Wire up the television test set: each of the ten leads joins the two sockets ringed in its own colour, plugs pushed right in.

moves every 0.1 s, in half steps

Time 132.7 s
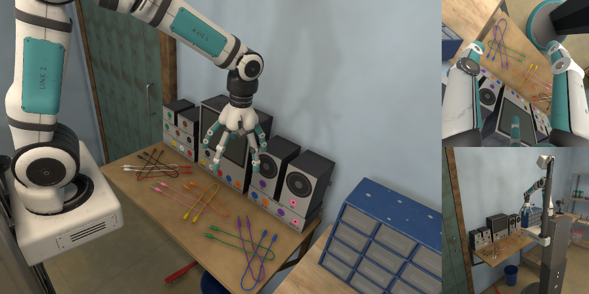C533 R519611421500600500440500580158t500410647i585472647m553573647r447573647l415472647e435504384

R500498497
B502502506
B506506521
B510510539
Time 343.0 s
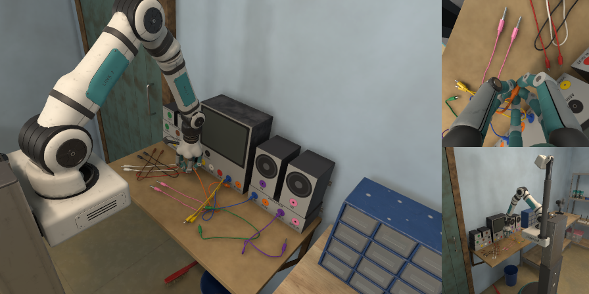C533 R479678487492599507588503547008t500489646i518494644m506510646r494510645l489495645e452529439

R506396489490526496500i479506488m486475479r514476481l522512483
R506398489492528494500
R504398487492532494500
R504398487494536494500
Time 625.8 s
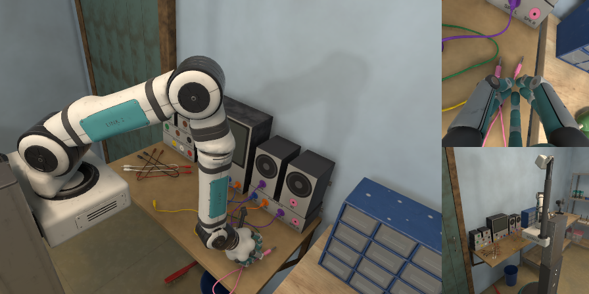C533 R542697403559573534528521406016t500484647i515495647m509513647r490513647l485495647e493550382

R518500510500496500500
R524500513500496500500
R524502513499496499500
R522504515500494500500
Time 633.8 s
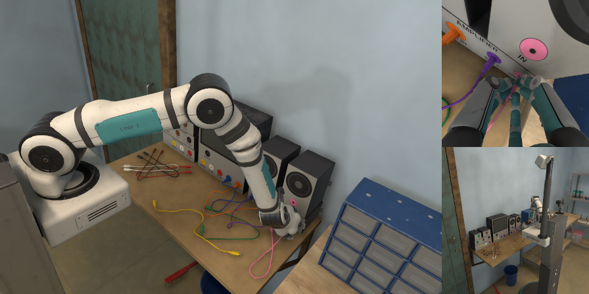C533 R579696433546572552556521420017t500484647i515495647m509513647r490514647l484494647e498563395

R505496509l510520490
R505496509r496478490
R504496507r497477490
R504498504
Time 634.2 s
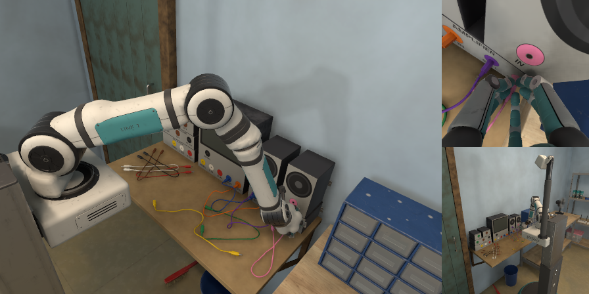C533 R580695434546572552556521420017t500484647i515495647m509513647r489514647l483494647e499563396

R503498503r498477489l512520489
Rl512521489
hold
Rr498476489l513521489
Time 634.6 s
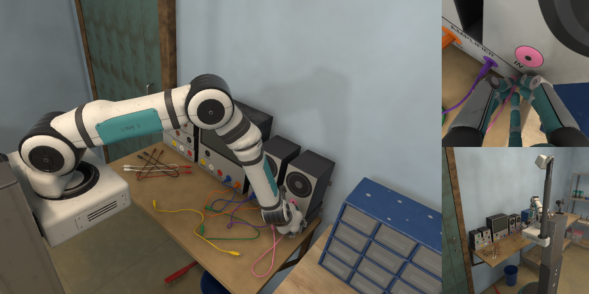C533 R581695435546572552556521420017t500484647i515495647m509513647r490514647l483494647e499563396

hold
Rr499476488l513521488
hold
R497498500501500499500t500502500i498501500m499498500r500486494l508512494
R497498500510500490500t500506500i495502500m497496500r501495498l503504498
R496500499520502481500t500498500i502500500m501501500r500497499l501502499
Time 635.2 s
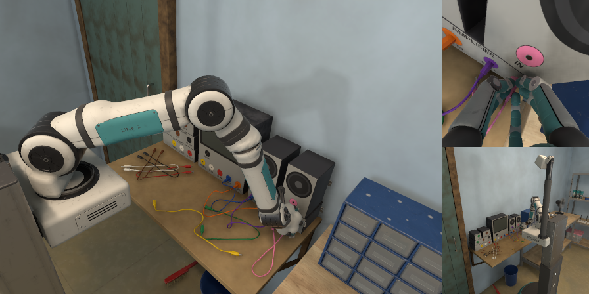C533 R580695435550567555557523421014t500487647i513496647m508511647r490515647l483494647e499564396

R494500494526502475500t500493499i506498499m504505499r497500498l497501498
R494498494527502474500t500489500i510497500m506509500r494503498l494501498
R494498494525504476500t500489500i512496500m507510500r492506498l490500498
R494496494519502482500t500491500r492508498l489499498
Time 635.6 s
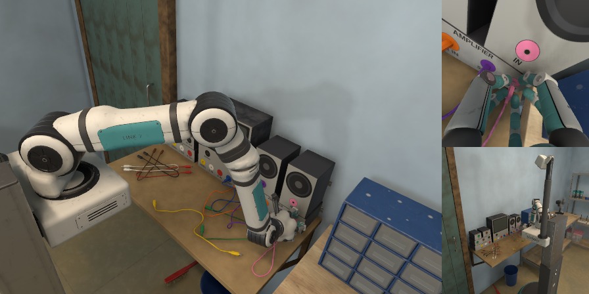C533 R580695434561546565560527425033t500475647i523493647m514520646r485519645l477493645e501571392

R494494497510500490500t500495500i506498500r493507499l490499499
R496494499r499503501l496498501
R496496499m501501500l501499502
R494496497
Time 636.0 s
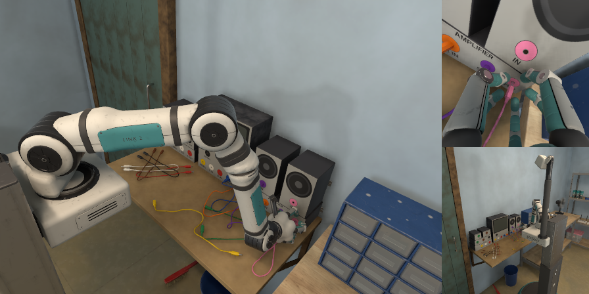C533 R580694434562542566561527425042t500472647i527491647m516522646r482524646l471491646e502573391

R493498496r502499501
R494502494
R496510499
R497516500
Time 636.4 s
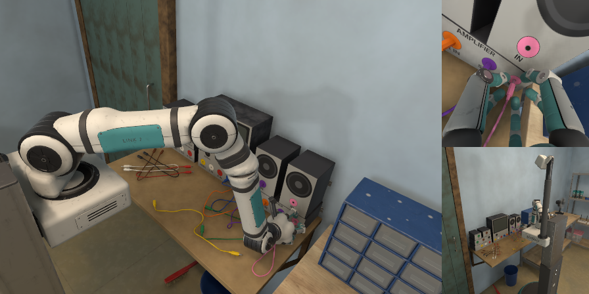C533 R579696433562542566561527425041t500472647i527491647m517523646r483523647l473492646e502574390

R497518500
R497516500t500502500i498501500m499499500r501498500l502500500
R497510500t500503499i496501499m498497499r502497499l503500499
R497504500t500509496i488504495m492490495r508490495l512503495
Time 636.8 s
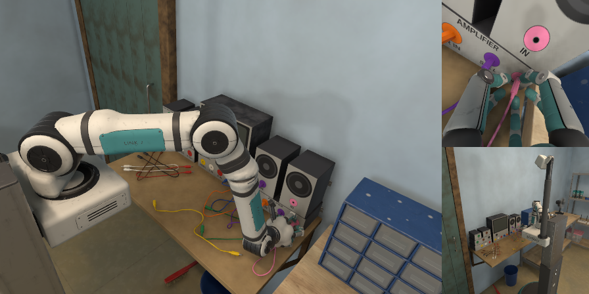C533 R579699433562542566561527425036t500474646i524492646m515521646r485521646l475492646e502578390

Rt500503500i498501500m499498500r501498500l502501500
R499498501t500502501i499500501m499499501r501499501l502501501
Rt500501502i500500503m500500503r500500503l499500503
Rt500504501i497501501r502498501l502501501
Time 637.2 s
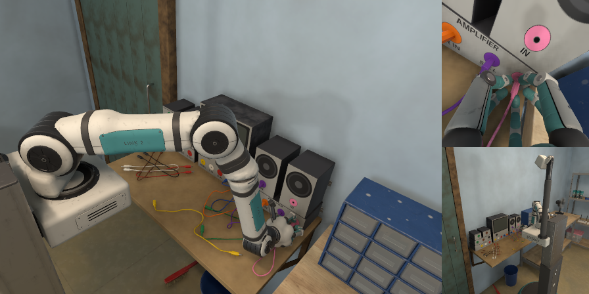C533 R579699433562542566561527425028t500478647i521493647m513518647r487518647l478493647e502578390

Rt500505500i496501500m498497500r503496500l504501500
Rt500505500i495502500m497495500r503495500l505502500
Rt500505500i495502500m497496500r503496500l505501500
Rt500505500i495502500m497496500r503495500l505501500
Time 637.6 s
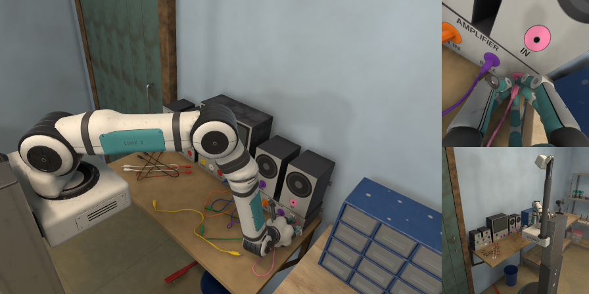C533 R579699433562542566561527425017t500484647i516495647m510514647r490513647l483494647e502578390

Rt500505500i494502500m496495500r504495500l505502500
Rt500505500i494502500r502497500l505502500
Rt500502500i494502500m496495500r500500499l501501500
Rt500502499i497501499m498497499r502497498l503501499
